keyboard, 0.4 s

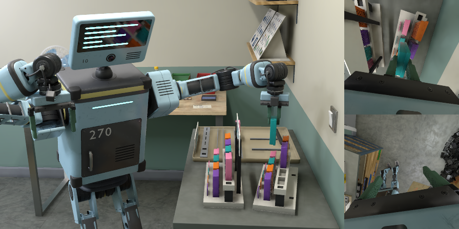R -383 422 1282, -1 100 0, -87 -1 -49, 110. L 404 542 1695, 0 100 1, 97 1 -26, 23. Base. Camera 833, -1 28 96, 100 3 0

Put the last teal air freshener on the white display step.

L> d19 r15 s69 e2 x23
